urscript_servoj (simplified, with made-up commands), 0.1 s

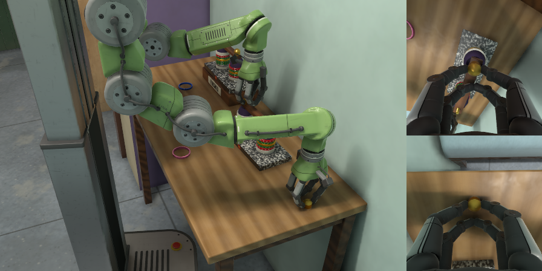R joints 0 1 41 50 143 112 -55, 531 -196 816, 0 0 -100, -95 -32 0, 18, tips 18 -16 147, 18 18 147, -18 5 142, -18 -6 143. L joints -11 -37 84 60 128 137 -1, 426 131 947, 0 0 -100, 77 64 0, 18, tips 18 17 146, 18 -17 146, -18 -5 142, -18 5 142. Torso joints 778. Base. Camera 202 -999 1617, 5 82 -58, 100 -7 -2
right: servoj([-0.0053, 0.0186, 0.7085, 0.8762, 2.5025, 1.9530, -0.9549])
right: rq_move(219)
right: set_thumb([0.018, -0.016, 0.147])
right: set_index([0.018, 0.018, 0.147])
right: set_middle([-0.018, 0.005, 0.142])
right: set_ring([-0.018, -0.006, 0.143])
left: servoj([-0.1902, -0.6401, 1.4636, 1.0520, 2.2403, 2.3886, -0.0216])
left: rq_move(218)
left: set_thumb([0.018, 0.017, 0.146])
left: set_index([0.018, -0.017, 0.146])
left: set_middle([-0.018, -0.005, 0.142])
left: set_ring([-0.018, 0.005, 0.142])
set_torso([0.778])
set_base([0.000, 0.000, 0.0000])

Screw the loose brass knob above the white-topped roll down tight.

right: servoj([-0.0051, 0.0171, 0.7075, 0.8838, 2.4999, 1.9587, -0.9578])
right: rq_move(248)
right: set_thumb([0.018, 0.002, 0.139])
right: set_index([0.018, -0.008, 0.135])
right: set_middle([-0.018, -0.007, 0.136])
right: set_ring([-0.018, 0.006, 0.137])
left: servoj([-0.2053, -0.6834, 1.4841, 1.0765, 2.2365, 2.3942, -0.5163])
left: rq_move(248)
left: set_thumb([0.018, -0.008, 0.134])
left: set_index([0.018, 0.019, 0.126])
left: set_middle([-0.018, 0.017, 0.129])
left: set_ring([-0.018, -0.017, 0.129])
set_torso([0.777])
set_base([0.000, 0.000, 0.0001])
